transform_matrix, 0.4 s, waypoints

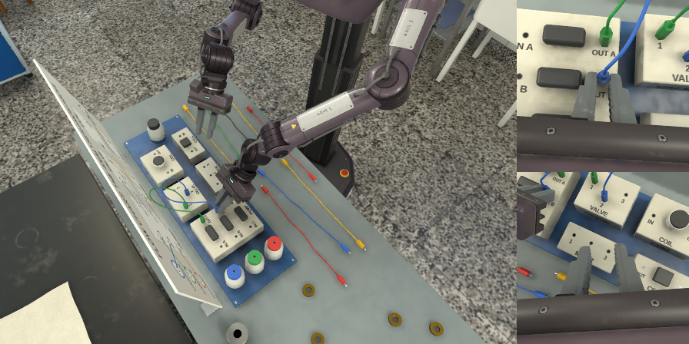R 548 -127 205, 56 10 -82, 17 -99 0, 24. L 669 3 82, 59 -22 -78, -35 -94 0, 12. Base. Camera 1013 349 1046, -44 -28 -85, -55 84 1
right matrix: 0.809 0.170 0.563 0.548 0.140 -0.985 0.096 -0.127 0.571 0.001 -0.821 0.205; gripper: 0.024
left matrix: 0.729 -0.347 0.590 0.669 -0.270 -0.938 -0.219 0.003 0.629 0.001 -0.778 0.082; gripper: 0.012
base: 0.000 0.000 0.000

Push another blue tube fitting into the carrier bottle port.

right matrix: 0.809 0.170 0.562 0.549 0.140 -0.985 0.096 -0.127 0.570 0.001 -0.822 0.205
left matrix: 0.735 -0.349 0.581 0.666 -0.274 -0.937 -0.216 0.005 0.620 0.000 -0.785 0.068; gripper: 0.000
base: 0.000 0.000 -0.001
